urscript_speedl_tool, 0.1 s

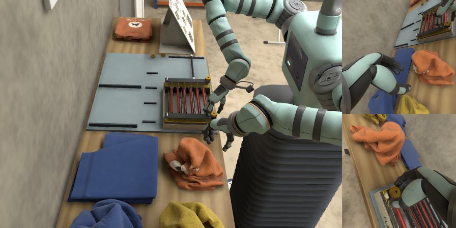R 206 840 983, 0 100 -2, -86 -1 -51, 32, tips 13 17 104, 20 61 105, 6 61 105. L 162 672 654, 0 100 1, 77 0 -64, 35, tips 13 -15 105, 20 -62 106, 5 -63 106. Base. Camera 927, 3 66 75, 100 -5 0

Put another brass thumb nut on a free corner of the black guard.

speedl(in_tool([-0.041, -0.005, -0.127, 0.01, 0.00, 0.09]), a=5) # right
rq_move(151) # right
set_thumb([0.000, 0.000, 0.000]) # right
set_index([0.001, 0.016, 0.000]) # right
set_middle([-0.001, 0.011, 0.001]) # right
speedl(in_tool([0.000, 0.000, 0.000, 0.00, 0.00, 0.00]), a=5) # left
rq_move(143) # left
set_thumb([0.000, 0.000, 0.000]) # left
set_index([0.000, 0.000, 0.000]) # left
set_middle([0.000, 0.000, 0.000]) # left
set_base([0.000, 0.000, 0.00])
